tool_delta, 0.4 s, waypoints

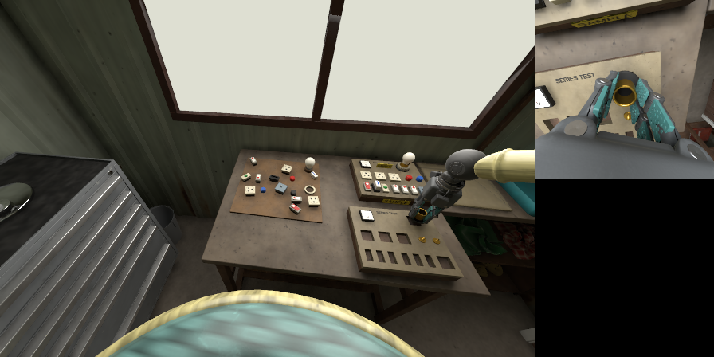R 552 595 420, 0 100 1, 85 0 -53, 31. Base. Camera 691, 0 71 71, 100 0 0

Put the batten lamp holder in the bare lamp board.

R499498507500500499490 B500500500
